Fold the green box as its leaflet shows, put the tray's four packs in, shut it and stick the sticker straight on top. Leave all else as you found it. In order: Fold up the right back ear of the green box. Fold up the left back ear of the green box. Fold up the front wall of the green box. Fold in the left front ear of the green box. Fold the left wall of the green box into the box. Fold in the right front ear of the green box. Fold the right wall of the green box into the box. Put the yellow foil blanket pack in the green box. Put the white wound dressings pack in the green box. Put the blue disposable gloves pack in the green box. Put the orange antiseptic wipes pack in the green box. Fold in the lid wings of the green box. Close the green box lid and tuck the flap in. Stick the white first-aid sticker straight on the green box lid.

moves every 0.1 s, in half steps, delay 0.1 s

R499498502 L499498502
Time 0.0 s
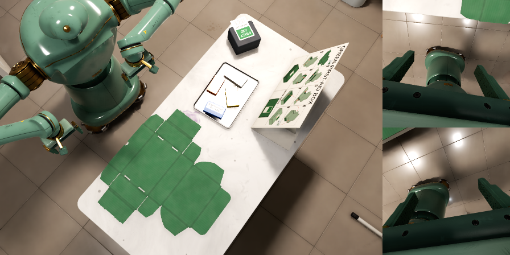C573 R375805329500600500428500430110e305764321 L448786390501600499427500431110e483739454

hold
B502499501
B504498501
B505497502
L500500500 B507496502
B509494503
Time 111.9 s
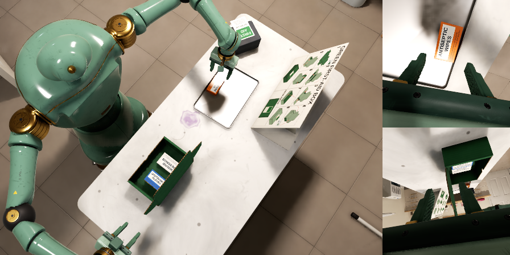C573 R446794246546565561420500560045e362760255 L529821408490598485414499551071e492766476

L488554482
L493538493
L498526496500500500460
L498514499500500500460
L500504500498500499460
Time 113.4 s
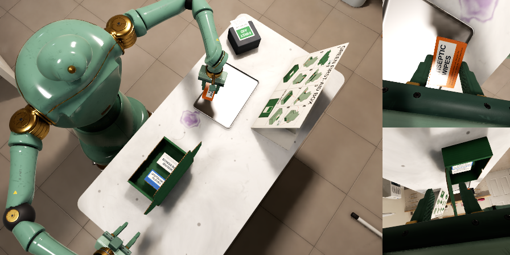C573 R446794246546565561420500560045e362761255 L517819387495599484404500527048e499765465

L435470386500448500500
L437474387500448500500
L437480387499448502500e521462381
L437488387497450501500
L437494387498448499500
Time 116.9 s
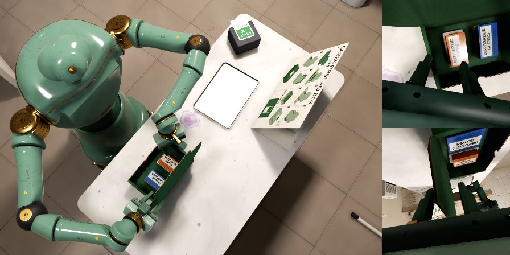C573 R467797274546565561420499560028e371762256 L481808321507595469409494460050e505753405

L524478557478570493500
R499498502500500500500 L525478559477572494500
L524478560477572494500
L527478557477570494500
L534482545477566494500
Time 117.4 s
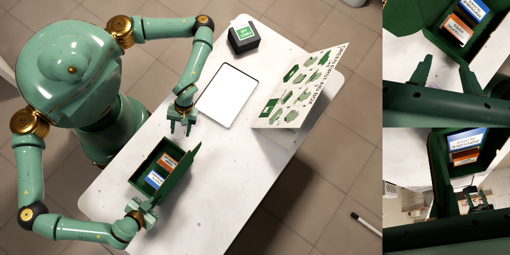C573 R467797275546565561420500560002e371763256 L488803337487587452403499525050e509765434

L550486527478556500500
L576494489482534509500
L598502453483514518500
L607508435484502520500
L601506431486498520500
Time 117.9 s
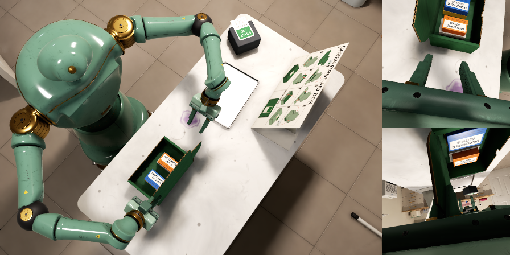C573 R467797275546565561420500560002e371763256 L505800339462575446421504561050e508773437

L562504419490498515500
L519504409492498509500
L487502423495498504500
L471500446e493496461
L478498473e497494486
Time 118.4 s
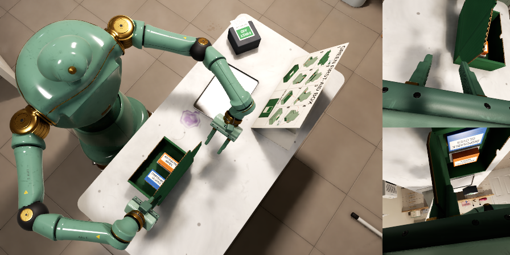C573 R468797275546565561420500560002e371762256 L518801318452564440421499562050e507777413

hold
hold
hold
hold
hold
L482498512
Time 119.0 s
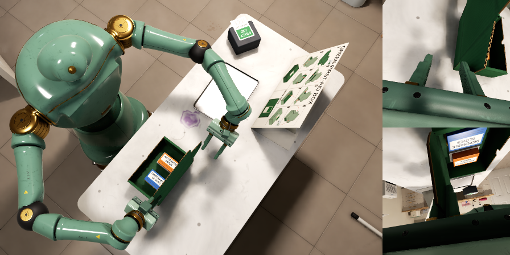C573 R467797275546565561420500560002e371762256 L515801315453564439421500561050e507776412

L464498524
L454498524
L453498516
L452498503
L451498493499502502500
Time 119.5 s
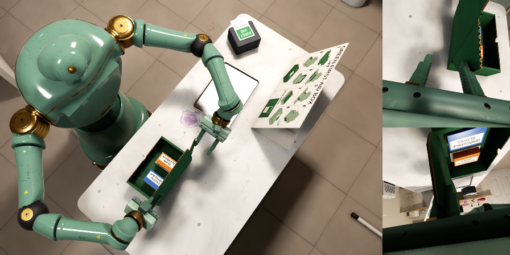C573 R467797275545565562419500559002e372762256 L507801319454565439420500560049e508778420

L454498483
L458498473499500502495
L460498463
L462498457500500500490
L468500454e495492458
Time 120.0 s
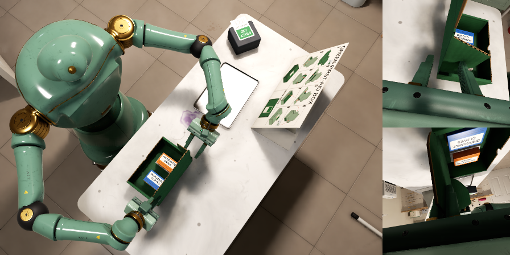C573 R467797275545565561420500560002e371762256 L496801314453564439421500561045e507778418

L477500455500500500465
L489498470
L498498484
hold
L497498493499498502500
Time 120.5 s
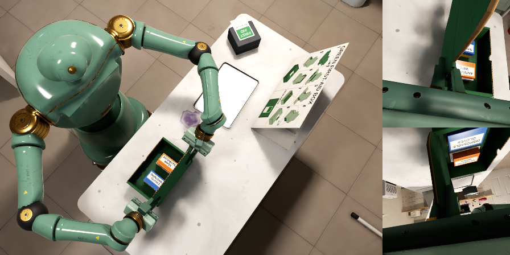C573 R467797274546565561420500560002e371762256 L492801306453565440421500562006e506777410

hold
R503498509500500500532
hold
hold
L500498500
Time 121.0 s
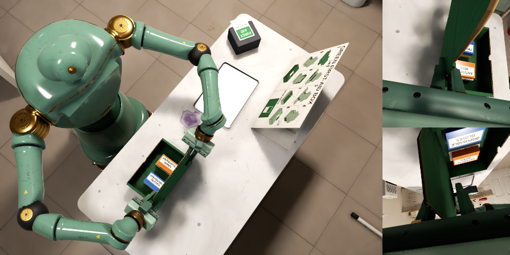C573 R468797275546565561420500561034e371762256 L492801305453564440421499561006e506777409

R495500497
R478500475
R461502451501500498500
R444502430
R434504419
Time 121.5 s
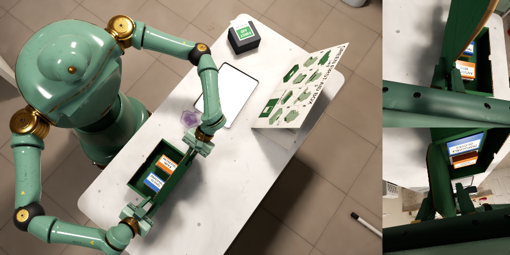C573 R462798268546564561420500561034e368763255 L492801305453564440421499561006e506777409

R429504416500502500500
R438504414500502500516
R488508422
R546512437
R568512474
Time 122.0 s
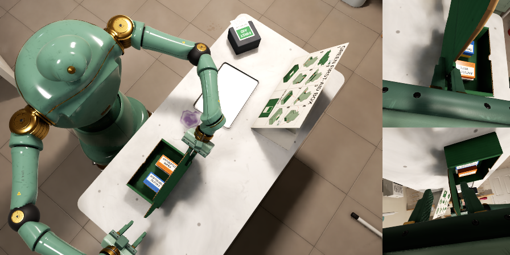C573 R452799245548563561421501562050e364764255 L492801305453564440421499561006e506777409

R563512511
R550508541e526498508
R544502559
R517498560
R480498551
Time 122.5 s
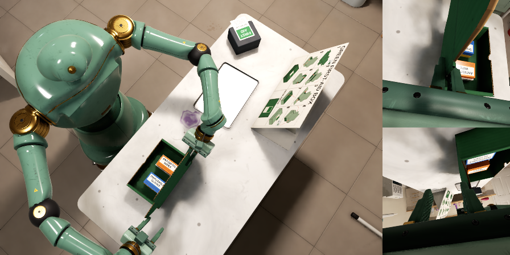C573 R466801252547564561421500561050e379764258 L492801305453564440421499561006e506777409

R466498547
R472498549
R485500550
R492500550
R501500549
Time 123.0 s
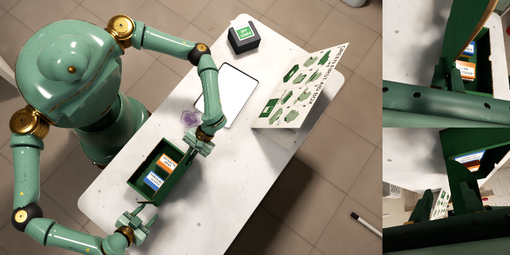C573 R460801264547564560421501562050e366764255 L492801306452564441422499563006e506777409

R510498546502498501495
R522498546
R531498547501500498489
R533498544
R535500538500500500466
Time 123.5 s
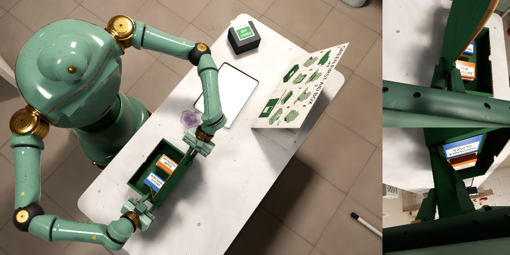C573 R464801275547564560421500561034e367765255 L492801305452564440421499562006e506777409

R530500523
R519500515
R512500511
hold
hold
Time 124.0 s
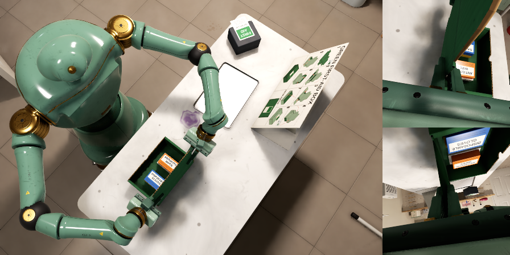C573 R469801278546564561421500561007e372765256 L493801306452564441422500563006e506777410

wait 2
R493500514501504498540
R475496512501504498540
R456478472500504500532e457484492
R446454430
R457434410495502504500
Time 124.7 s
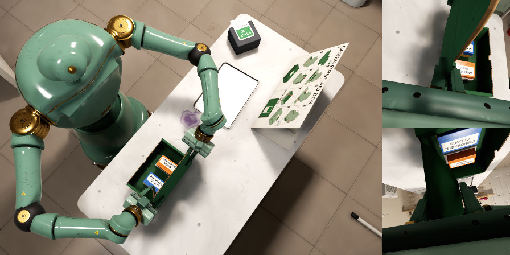C573 R464800277548564560422500562050e366764255 L492801305452564440421499562006e506778409

R480422416489500509500
R517412432480500515500
R550412454474500521500
R572422494469502520500
R580436528465502515500
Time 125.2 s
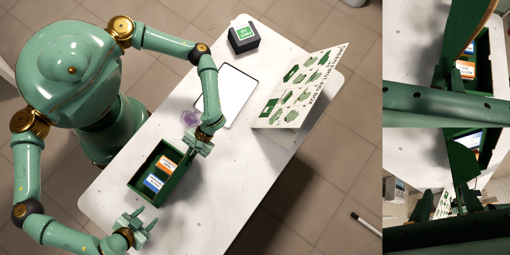C573 R464780258541575551422500562050e376750258 L492801305453564440421499561006e506778409

R579458559466502511500
R576476581469504506500
R573486591470504501500
R572488593470502501500
R567488587472502502500
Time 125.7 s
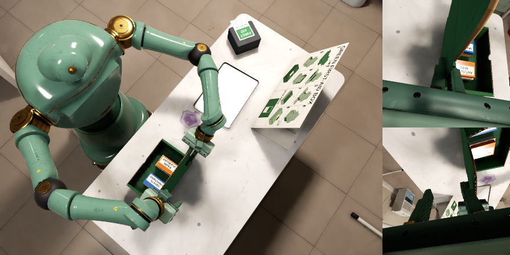C573 R484771274534590527423510563050e396737272 L492801305453564440421499561006e506778409

R560490579476502503500
R539494560483502500500
R519500547488502499500
R492498533e492480504
R474496531498500499500e471482485
